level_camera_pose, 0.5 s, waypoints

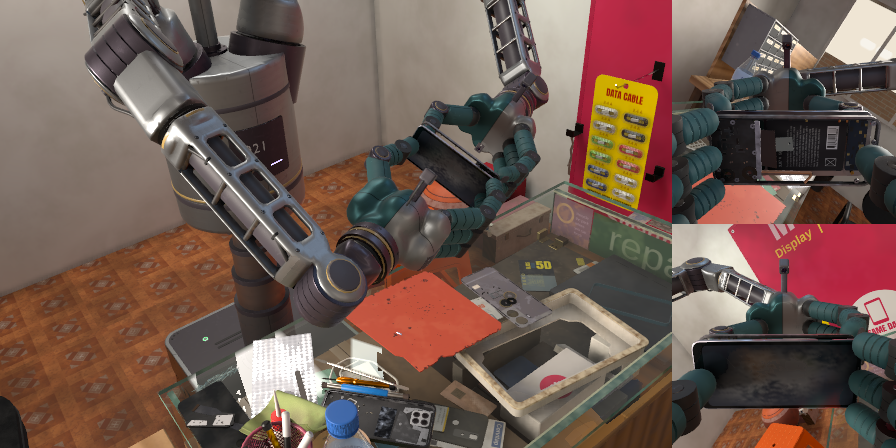R 137 492 922, 55 1 84, 72 51 -48, 124, tips 0 -79 232, 37 74 234, 0 74 234, -37 73 234. L 178 494 980, -54 -1 -84, -73 -51 46, 125, tips 0 82 232, 37 -71 235, 0 -71 235, -37 -71 235. Camera 1659, -5 52 85, 100 9 0
R534623480555501584572551452124t500500500i500500500m500500500r500500500 L544624495446499416427449546125t500500500i500500500m500500500r500500500

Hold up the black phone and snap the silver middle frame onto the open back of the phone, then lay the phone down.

R534623480555501584572551453109t500518500i500490500m500490500r500490500 L542624492447500415427449545110t500479500i500510500m500511500r500510500
